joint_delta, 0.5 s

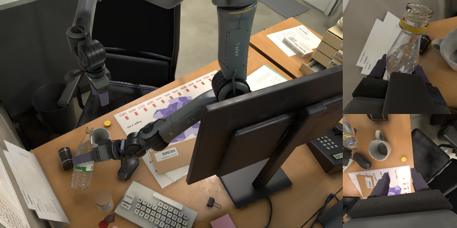R joints -26 16 -29 121 -38 -90 -87, 181 -97 947, 0 0 -100, -38 -92 0, 58. L joints 3 19 -53 70 -6 11 -49, 390 -19 857, 53 -74 -41, -61 0 -79, 66. Torso joints 650. Base. Camera 676 448 1765, -55 -27 -79, -52 85 7

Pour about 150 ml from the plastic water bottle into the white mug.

L528487454438536542397490 B500500500
